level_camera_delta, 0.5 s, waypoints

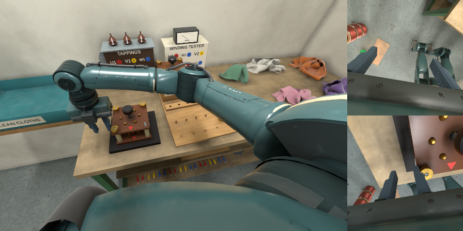R -251 405 309, -1 100 0, 97 1 23, 33. L -468 201 1, 0 100 0, 87 0 50, 110. Base. Head -30 48. Camera 514, 0 74 67, 100 0 0

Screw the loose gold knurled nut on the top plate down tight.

R516499526501500500501 L500500500 B500500500
